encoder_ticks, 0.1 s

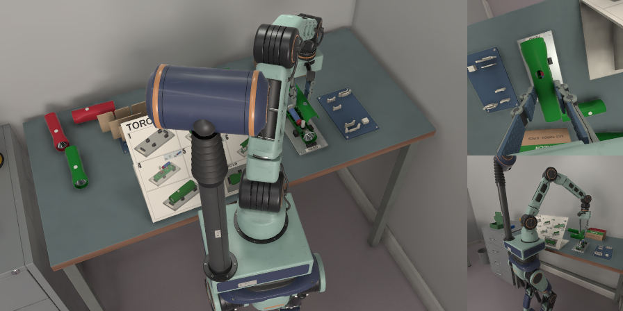R joints 21 24 -10 101 6 55 -44, 452 -238 153, 1 0 -100, -18 98 0, 38. Torso joints 403. Base. Camera -670 190 1355, 61 -11 -79, -21 -98 -3
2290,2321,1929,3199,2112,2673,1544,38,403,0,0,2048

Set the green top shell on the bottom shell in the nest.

2291,2329,1930,3203,2114,2663,1543,29,403,0,0,2048
